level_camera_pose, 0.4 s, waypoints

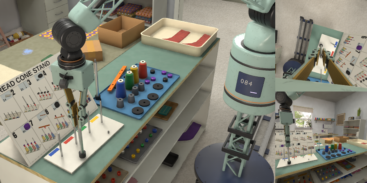R -212 739 948, 0 100 0, -92 0 38, 12. Base. Camera 931, 0 54 84, 100 -1 0
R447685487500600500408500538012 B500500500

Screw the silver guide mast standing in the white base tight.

R447684487500600500429500571000
